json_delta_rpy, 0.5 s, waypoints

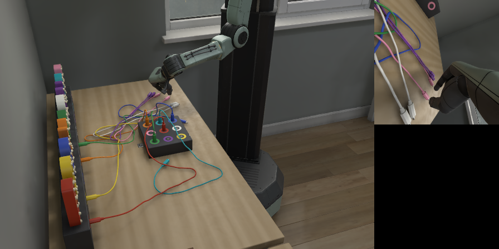R 258 -313 54, -53 14 -84, -32 -94 5, 10, tips 20 35 148, 21 77 150, 8 53 89, -14 48 80. Base. Camera 1710 186 840, -82 -22 -53, -26 97 -1

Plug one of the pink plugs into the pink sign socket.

{"arm": {"position": {"x": -5.8, "y": -6.9, "z": -40.5}, "rotation": {"roll": 8.8, "pitch": 25.0, "yaw": 2.4}, "thumb": {"thumb_x": 0.1, "thumb_y": -0.1, "thumb_z": 0.0}, "index": {"index_x": 0.2, "index_y": 0.3, "index_z": -0.2}, "middle": {"middle_x": -0.4, "middle_y": -0.1, "middle_z": 0.2}, "ring": {"ring_x": -0.1, "ring_y": 0.0, "ring_z": -0.2}}}
